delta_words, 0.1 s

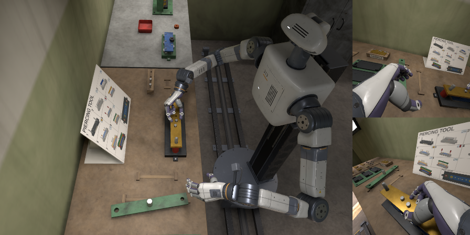R 47 1111 858, 27 69 -68, -93 1 -36, 20, tips 15 23 124, 15 72 126, 6 43 72, -10 41 62, -21 39 56. L 136 1021 486, -28 65 71, 93 0 36, 70, tips 15 -4 124, 21 -90 125, 4 -90 126, -13 -89 122, -28 -92 108. Base. Camera 1219, 3 79 61, 100 -4 0

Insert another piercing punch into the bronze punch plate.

R left 2 up 21 away 5 close 15t501513498i501489497m500500498r500499500l500500501 L right 0 close 1t500500500r500500500l500501501 B500500500
